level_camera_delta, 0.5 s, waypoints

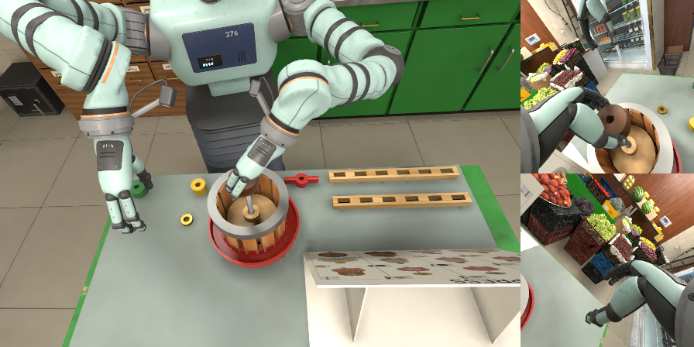R -214 383 238, 0 100 0, -2 0 -100, 61, tips 13 3 105, 20 76 105, 5 76 105. L -71 459 328, -29 94 18, 52 0 85, 47, tips 12 -8 104, 20 -67 105, 5 -67 105. Base. Camera 686, -7 80 60, 100 8 0

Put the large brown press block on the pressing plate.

R500500500500500500499t500500500i500500500m500500500 L500554500500500500485t503483498i499509499m500509498 B500500500
